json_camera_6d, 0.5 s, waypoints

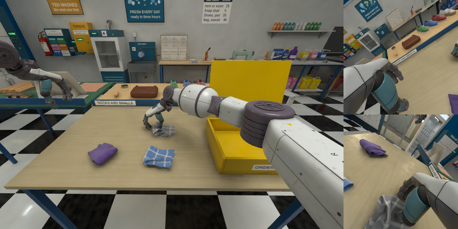R -110 79 826, 1 85 53, -98 -8 15, 45, tips 21 26 153, 34 91 155, 9 91 154. L -522 -63 610, 0 85 52, 0 52 -85, 60, tips 21 -18 153, 34 -98 154, 9 -99 154. Base. Head 0 32. Camera 520, 0 -85 -52
{"right": {"position": [-0.110, 0.079, 0.826], "rotation": [-0.175, 0.520, -0.836, -0.984, -0.084, 0.154], "gripper": 0.045, "thumb": [0.021, 0.026, 0.153], "index": [0.034, 0.091, 0.155], "middle": [0.009, 0.091, 0.154]}, "left": {"position": [-0.522, -0.063, 0.610], "rotation": [1.000, -0.003, 0.001, 0.002, 0.524, -0.852], "gripper": 0.060, "thumb": [0.021, -0.018, 0.153], "index": [0.034, -0.098, 0.154], "middle": [0.009, -0.099, 0.154]}, "base": [0.000, 0.000, 0.000], "head": [-0.001, 0.550]}

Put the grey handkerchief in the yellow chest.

{"right": {"position": [-0.110, 0.082, 0.828], "rotation": [-0.174, 0.520, -0.836, -0.985, -0.084, 0.152], "gripper": 0.030, "thumb": [0.021, 0.031, 0.153], "index": [0.034, 0.080, 0.155], "middle": [0.009, 0.081, 0.154]}, "left": {"position": [-0.521, -0.063, 0.611], "rotation": [1.000, -0.003, 0.001, 0.002, 0.523, -0.852], "gripper": 0.061, "thumb": [0.021, -0.018, 0.153], "index": [0.034, -0.098, 0.154], "middle": [0.009, -0.099, 0.154]}, "base": [0.000, 0.000, 0.000], "head": [-0.003, 0.550]}
